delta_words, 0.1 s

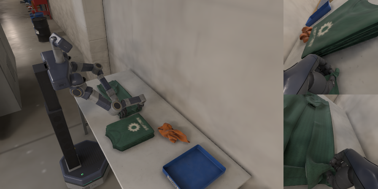R -33 1215 1438, 0 100 1, -10 -1 99, 6, tips 17 45 118, 21 63 123, 4 68 123, -12 71 121, -27 73 110. L -207 1215 1338, 2 100 -1, -78 2 63, 6, tips 17 -45 117, 20 -63 123, 4 -69 123, -13 -72 122, -28 -73 110. Base. Camera 1231, 0 59 81, 100 1 0

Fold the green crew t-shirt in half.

R down 1 away 1 tipaway 0 open 2t499494503i500498500m500498500r500493500l500493500 L left 2 down 1 away 2 tipaway 0 open 2t499506503i500501501m500502500r500507500l500507500 B500500500
